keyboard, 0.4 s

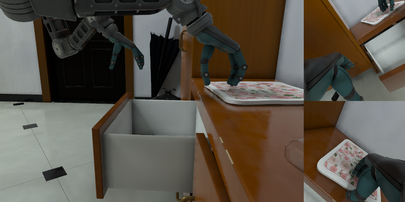R 175 96 589, 1 100 0, 100 -1 4, 46, tips 15 17 125, 21 77 125, 4 77 125, -13 78 122. L -103 96 925, 0 100 0, -100 0 -1, 96, tips 15 12 123, 21 -106 124, 4 -106 125, -13 -107 122. Camera 625, 0 25 97, 100 0 0

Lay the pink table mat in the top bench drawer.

R> a18 f15 l2
